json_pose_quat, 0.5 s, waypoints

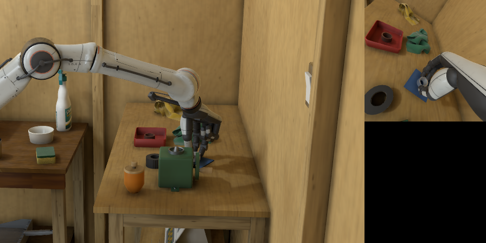R 803 179 33, 1 0 -100, 61 79 0, 30, tips 21 42 176, 33 93 178, 8 93 177, -14 58 82, -30 58 74. Camera 398 -1622 726, 19 93 -30, 98 -19 3
{"arm": {"position": [0.803, 0.179, 0.033], "rotation": [0.003, 0.323, 0.946, 0.001], "gripper": 0.030, "thumb": [0.021, 0.042, 0.176], "index": [0.033, 0.093, 0.178], "middle": [0.008, 0.093, 0.177], "ring": [-0.014, 0.058, 0.082], "little": [-0.030, 0.058, 0.074]}}

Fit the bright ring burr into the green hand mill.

{"arm": {"position": [0.792, 0.160, 0.091], "gripper": 0.015, "thumb": [0.023, 0.060, 0.171], "index": [0.032, 0.084, 0.176], "middle": [0.008, 0.084, 0.175], "ring": [-0.014, 0.060, 0.079], "little": [-0.030, 0.059, 0.072]}}
